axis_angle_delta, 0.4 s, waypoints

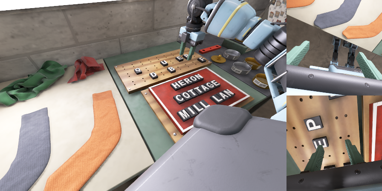R 522 -567 866, -1 0 -100, -98 19 1, 50. L 378 210 1134, 0 0 -100, 0 -100 0, 110. Base. Head -38 48. Camera 216 -48 1171, 53 -41 -74, -61 -79 0

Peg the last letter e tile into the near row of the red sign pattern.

right position: 3.4 -0.9 -1.0; rotation: -0.64 -0.71 -0.29 0.6
left position: 0.0 0.0 0.0
base: 0.0 0.0 0.0
